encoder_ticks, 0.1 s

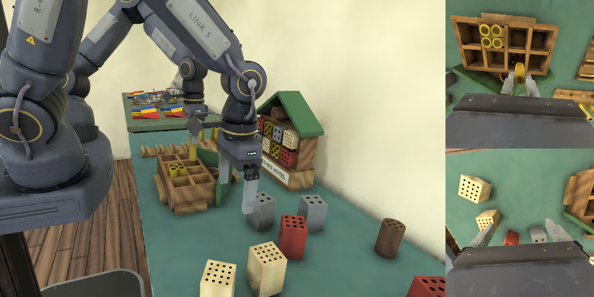R joints 5 25 -16 105 -17 46 -8, 423 -346 936, 0 0 -100, -1 100 0, 110. L joints -16 45 16 100 -36 53 55, 432 15 933, 0 0 -100, 0 100 0, 23. Torso joints 541. Base. Camera 223 -758 1201, 36 87 -35, 93 -36 4
2103,2329,1866,3243,1855,2570,1953,110,1862,2556,2227,3181,1635,2657,2672,23,541,0,0,2048

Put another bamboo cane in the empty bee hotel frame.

2103,2329,1866,3243,1855,2570,1953,110,1862,2560,2223,3180,1635,2654,2676,13,541,0,0,2048
